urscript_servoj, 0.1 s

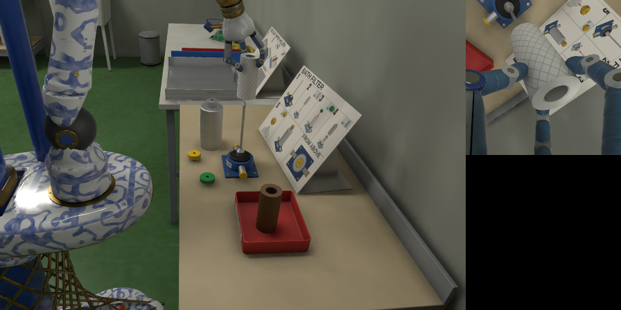R joints -1 7 25 92 -4 59 3, 512 200 362, 35 15 -92, 84 38 39, 48, tips 0 -27 144, 32 17 146, -29 16 145. Torso joints 564. Base. Camera 271 -787 691, 18 82 -54, 98 -18 6
servoj([-0.0198, 0.1178, 0.4404, 1.6082, -0.0739, 1.0311, 0.0534])
rq_move(168)
set_thumb([0.000, -0.027, 0.144])
set_index([0.032, 0.017, 0.146])
set_middle([-0.029, 0.016, 0.145])
set_torso([0.564])
set_base([0.000, 0.000, 0.0000])

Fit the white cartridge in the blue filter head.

servoj([-0.0066, 0.0871, 0.4352, 1.6995, -0.0529, 0.9427, 0.0356])
rq_move(195)
set_thumb([0.000, -0.015, 0.139])
set_index([-0.010, 0.003, 0.123])
set_middle([0.013, 0.006, 0.122])
